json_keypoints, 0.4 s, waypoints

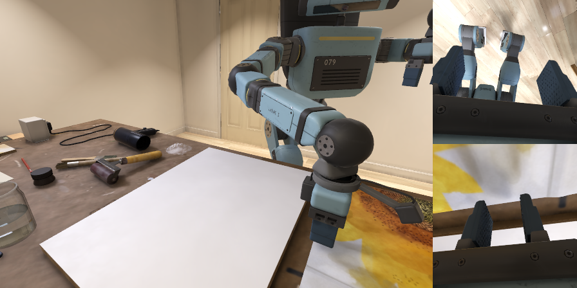R 765 -510 43, 0 0 -100, 71 -71 0, 38. L 511 -31 268, 0 0 -100, 0 -100 0, 94. Camera 1032 -765 342, -91 18 -37, 20 98 -2
{"right": {"points": [765.2, -510.3, 163.1, 744.4, -489.8, 43.2, 785.5, -530.9, 43.1]}, "left": {"points": [510.8, -31.1, 388.5, 510.9, -88.1, 268.5, 510.7, 25.9, 268.5]}}

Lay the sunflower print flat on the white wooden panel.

{"right": {"points": [765.3, -509.8, 135.8, 744.8, -489.4, 15.8, 785.9, -530.5, 15.9]}, "left": {"points": [510.5, -31.2, 388.8, 510.6, -88.2, 268.8, 510.5, 25.8, 268.7]}}
